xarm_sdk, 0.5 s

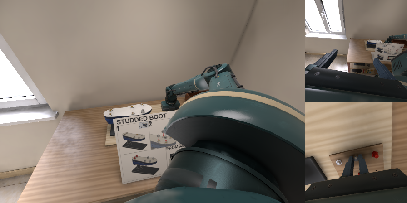R 343 -620 38, 1 1 -100, -69 -72 -1, 16. L 266 311 600, 64 -62 -45, -74 -66 -13, 110. Base. Head -54 38. Camera 80 -70 632, 46 -64 -62, -81 -59 0
right.set_servo_cartesian([342.9, -619.5, 37.7, -179.2, 0.0, -43.6])
right.set_gripper_position(122)
left.set_servo_cartesian([266.5, 310.6, 600.2, -163.8, -62.1, -62.4])
left.set_gripper_position(850)
base.move(0.0, 0.0, 0.0)
head.move(-54.0, 38.0)

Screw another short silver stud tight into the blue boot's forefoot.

right.set_servo_cartesian([342.6, -619.3, 61.8, -179.3, -0.1, -43.5])
right.set_gripper_position(2)
base.move(0.1, 0.1, 0.0)
